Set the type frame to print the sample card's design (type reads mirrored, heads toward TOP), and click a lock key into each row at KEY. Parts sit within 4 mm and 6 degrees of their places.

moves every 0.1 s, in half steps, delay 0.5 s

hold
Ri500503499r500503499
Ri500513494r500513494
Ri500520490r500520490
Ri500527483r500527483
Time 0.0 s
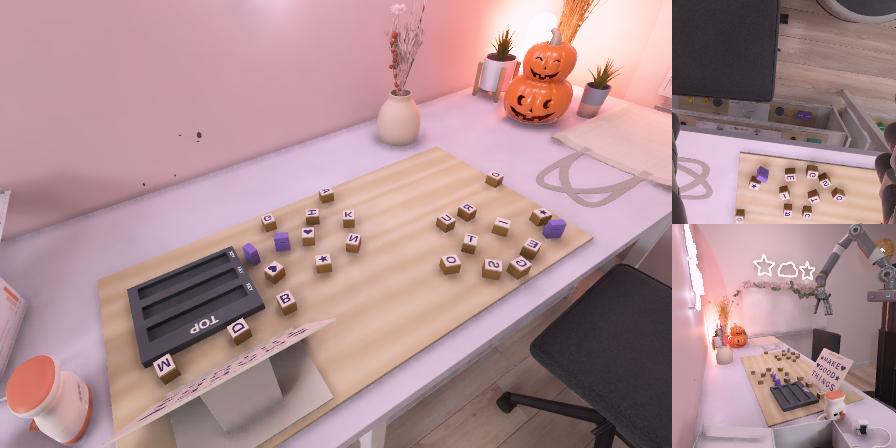C542 R638544307500600500421500439152t500408676i530590678m500590678r470590678e627399244

Ri500521485r500521485
Ri500513490r500513490
Ri500507494r500507494
hold
Ri500501499r500501499
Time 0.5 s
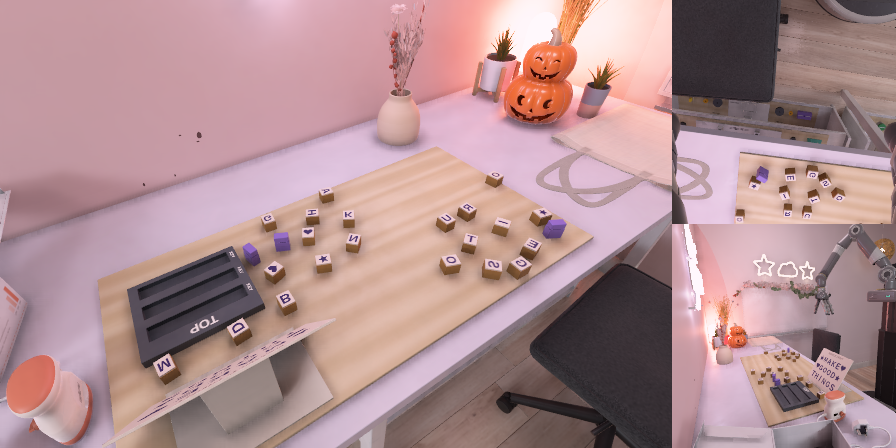C542 R638544307500600500421500439152t500408676i530606671m500590678r470606671e627399244

B504500500
B513500500
B525500501
B536500502
B547500502
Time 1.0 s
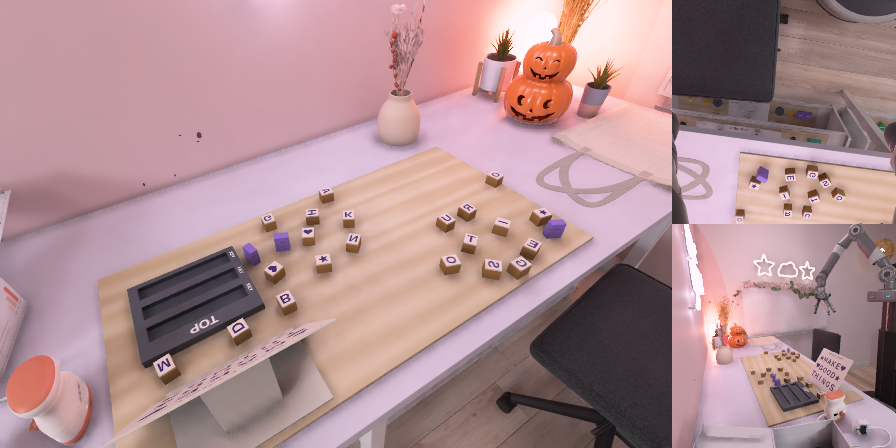C542 R638544307500600500421500439152t500407676i530624657m500590678r470624657e627399244

B555500502
B560500502
B563500502
B563500503
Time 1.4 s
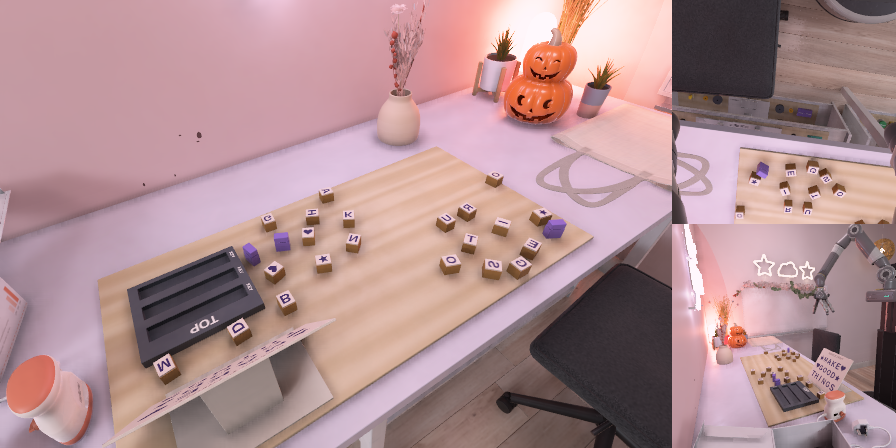C542 R635544311500600500421500439152t500407676i530625657m500590678r470625657e624399249

B561500503
B556500502
B549500502
B539500502
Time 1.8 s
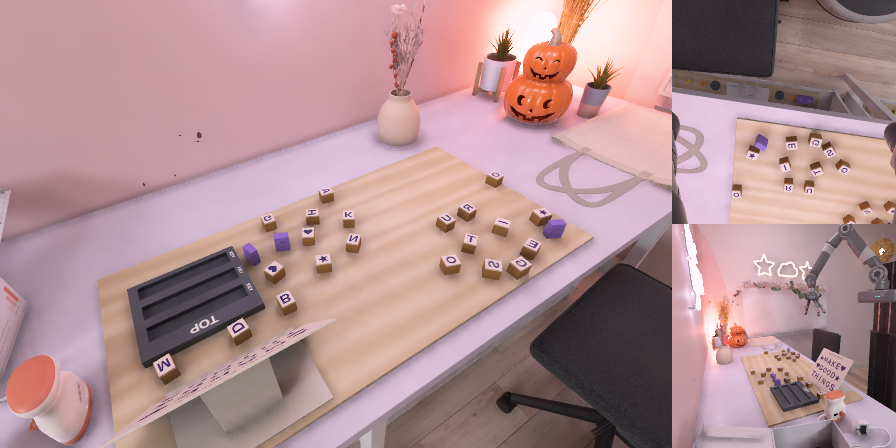C542 R620544329500600500421500439152t500407676i530625657m500590678r470625657e609399267

B528500501
B516500500
hold
hold
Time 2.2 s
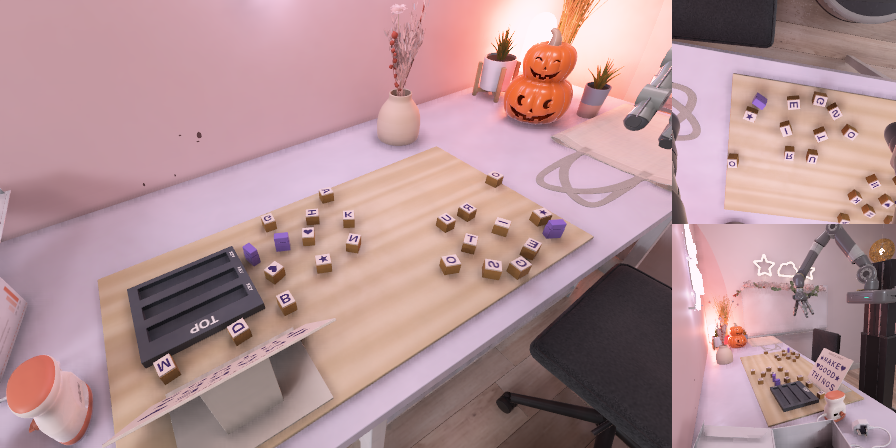C542 R602544351500600500421500438152t500407676i530625657m500590678r470625657e593399288

hold
hold
hold
hold
